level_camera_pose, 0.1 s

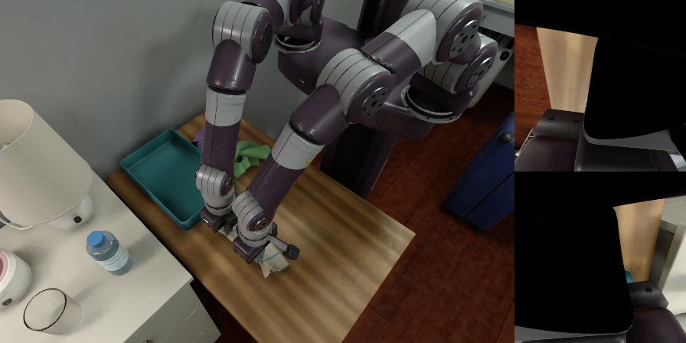R -95 728 364, -1 100 1, -68 0 -74, 2. L -16 727 289, 0 100 1, 68 -1 73, 3. Base. Camera 790, -2 80 60, 100 2 0
R476682341499600501432500426002 L496682322500600501568499573003 B500500500

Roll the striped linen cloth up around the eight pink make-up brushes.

R477680341500600501432500426003 L496680322500600501568499573003
